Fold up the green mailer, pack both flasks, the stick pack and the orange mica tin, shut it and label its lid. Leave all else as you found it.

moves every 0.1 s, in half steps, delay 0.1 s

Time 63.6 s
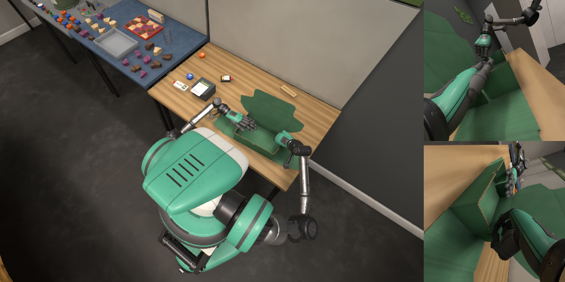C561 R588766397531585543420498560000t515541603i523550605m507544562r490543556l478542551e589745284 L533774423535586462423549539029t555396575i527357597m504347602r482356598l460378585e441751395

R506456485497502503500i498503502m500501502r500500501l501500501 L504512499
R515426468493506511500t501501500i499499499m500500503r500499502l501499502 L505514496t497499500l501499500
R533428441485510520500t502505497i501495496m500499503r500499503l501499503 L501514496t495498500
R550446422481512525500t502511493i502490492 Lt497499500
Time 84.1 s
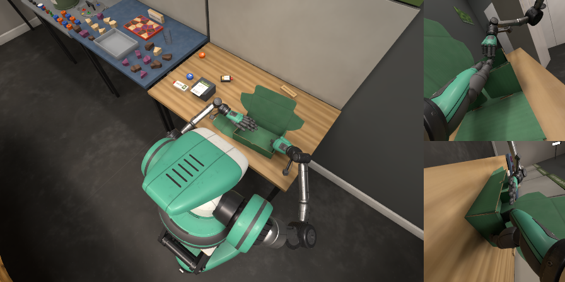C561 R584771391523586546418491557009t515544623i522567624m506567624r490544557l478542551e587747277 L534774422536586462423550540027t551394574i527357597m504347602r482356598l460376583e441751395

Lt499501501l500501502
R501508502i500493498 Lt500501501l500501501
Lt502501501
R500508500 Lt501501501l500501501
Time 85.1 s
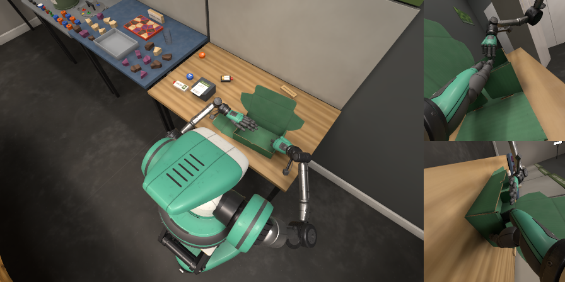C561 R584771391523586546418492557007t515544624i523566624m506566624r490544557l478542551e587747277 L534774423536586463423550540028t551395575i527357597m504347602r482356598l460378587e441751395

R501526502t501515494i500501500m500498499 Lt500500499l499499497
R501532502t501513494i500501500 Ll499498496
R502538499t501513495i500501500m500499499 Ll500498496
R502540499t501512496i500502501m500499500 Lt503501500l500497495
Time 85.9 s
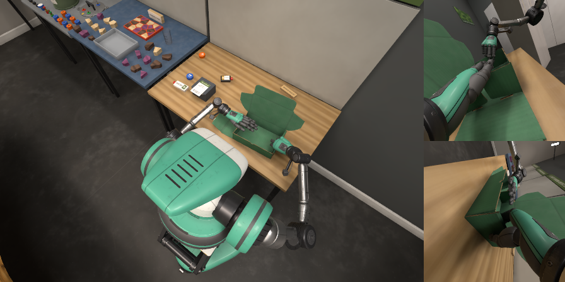C561 R584771391523585547418490557010t515543624i523569625m506567624r490545557l478542551e587747277 L534774422536586463423550540029t553396574i527357597m504347602r482356598l460375583e441751395

Lt500500501l499496492
Lt499500500l499497493
Lt498500500l499497493
Rt501510496 Ll499497493
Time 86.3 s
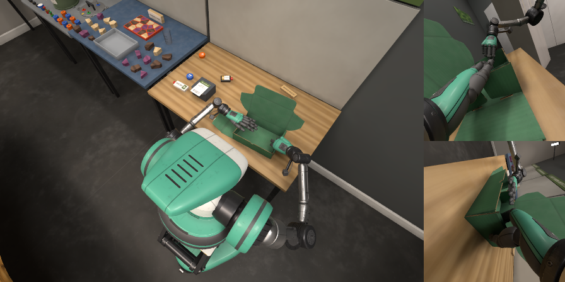C561 R584771391523585547418490557010t515543624i523569625m506567624r490545557l478542551e587748277 L534774422536586462423550540028t551395574i527357597m504347602r482356598l459372579e441751395

R502542499t501516493i500498499m500497499r500498499 Lt500500501l499498494
R502532499t503526488i500492498m500492497r500498500 Lt502500501l499498495
R502524499t503529485i499491497m500491496r500498499 Lt501500501l500499496
R503518501t504530485i499492498m499489496 Lt498500501l500499496
R501514502i499492498 Lt497500501l500499497
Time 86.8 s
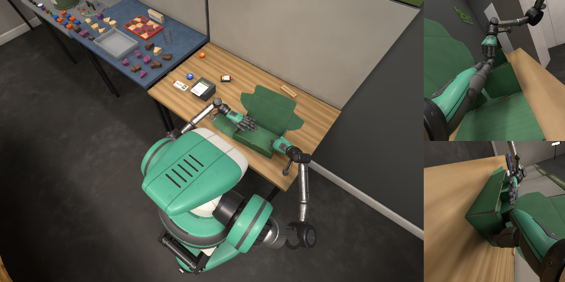C561 R584771391523586546418491557007t515544624i523566624m506566624r490544557l478542551e587747277 L534774422536586462423550540028t554395574i527357597m504347602r482356598l459371577e441751395

R501510502 Lt498500501l500499497
R501508502 Ll500500497
Rt504530485i500494498 Lt499500500
R500506500r500499498 Ll500499496
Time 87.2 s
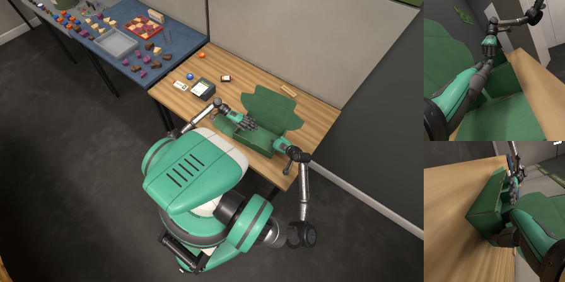C561 R584771391523586545418492557004t515545624i522564624m506565624r490544557l478542551e587747277 L534774423536586463423549540028t553395574i527357597m504347602r482356598l459371576e441751395

Ll500501500
Lt498499500l500502503
Lt497499501
Ll501502504
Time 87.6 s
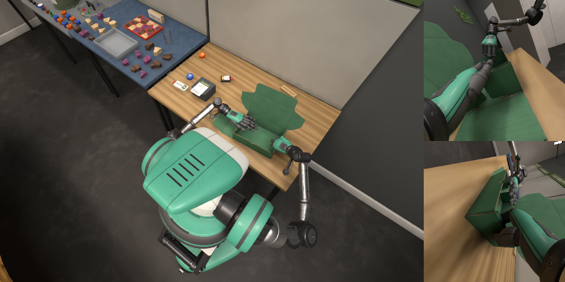C561 R584771391523586545418492557004t515545624i523564624m506565624r490544557l478542551e587747277 L534774423535586462423549540028t552395574i527357597m504347602r482356598l459372576e441751395

R501508502 Lt499501501l501502504
R501514502 Lt500501501l501502504
R501520502 Lt502502501l500502503
R501526502 Lt502501501l500502503
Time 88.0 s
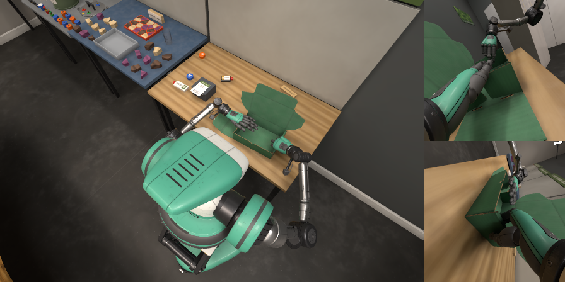C561 R584771391523586546418492557004t515545624i523564624m506565624r490544557l478542551e587747277 L534774423536586463423549540028t551395574i527357597m504347602r482356598l460375580e441751395

R501530502 Lt501501500l500502503
R501536502 Lt499500500l501502503
R501538502 Ll501502503
R501540502 Lt501500500l501502503
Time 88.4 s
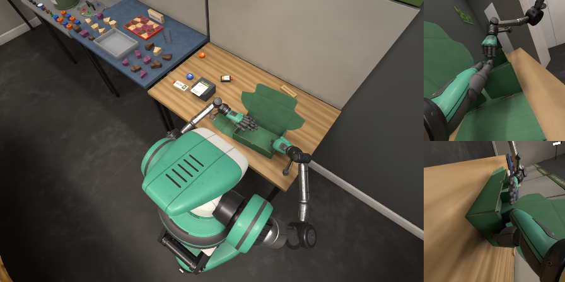C561 R584771391523585546418491557004t515545624i523564624m506565624r490544557l478542551e587747277 L534774423535586462423549540028t551395574i527357597m504347602r482356598l460377583e441751395

R501542502 Ll500502503
Lt501500500l500502503
Ll500502503
Ll500501502
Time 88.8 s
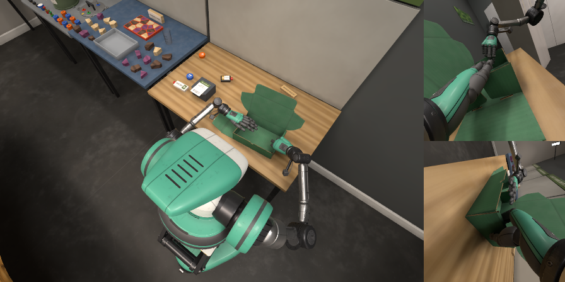C561 R584771391523585547418491557004t515545624i523564624m506565624r490544558l478542551e587747277 L534774422535586462423549540028t550395574i527357597m504347602r482356598l460379587e441751395

Ll500499500
R501540502t503521491i499496499m500493498r499499499
R501536502t501506498i500499500m500498500r500500499
R501530502t500499500i500501500m500501500r500500501 Ll500500499
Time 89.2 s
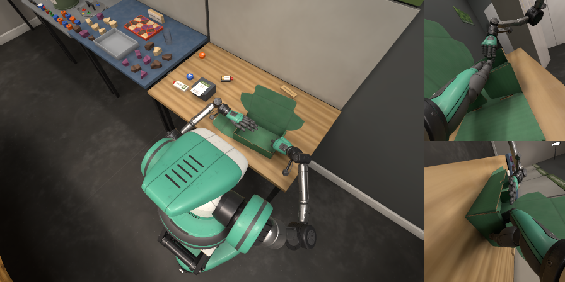C561 R584771391523585547418491557005t515545624i523564624m506565624r490545558l478542551e587747277 L534774422536586463423549540028t550395574i527357597m504347602r482356598l460378587e441751395

R501524502t500499500i500501500m500501500r500499500
R501518502t500499500i500502500m500502500r500499500
Rt500499500i500503500m500503500
R503508501t501492499i500507500m500507500r500499502l500499501 L501500502l499498497
